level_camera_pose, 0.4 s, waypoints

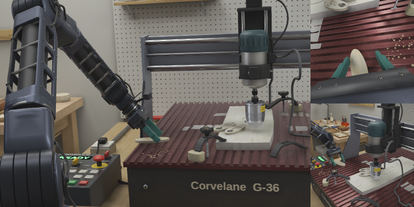R -20 502 1796, 65 75 -7, -10 0 -99, 76. Camera 527, -1 21 98, 100 6 0
R495626699565575493490500401076

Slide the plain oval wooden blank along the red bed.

R494626700565576493490500400076
